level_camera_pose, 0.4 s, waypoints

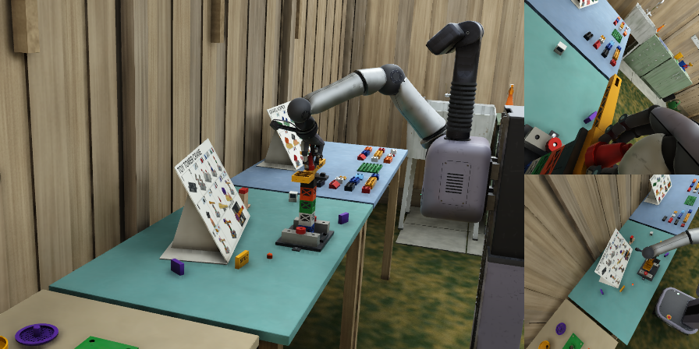R 159 415 1765, 0 100 0, 57 0 82, 21, tips 12 21 104, 20 56 105, 5 55 106, -9 36 47. Base. Camera 651, 1 25 97, 100 -4 0
R540604691500600500557500582021t500500500i500500500m500500500r500500500 B500500500

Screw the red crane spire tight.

R540604691500600500557500582009t500499500i500501500m500501500r500500501
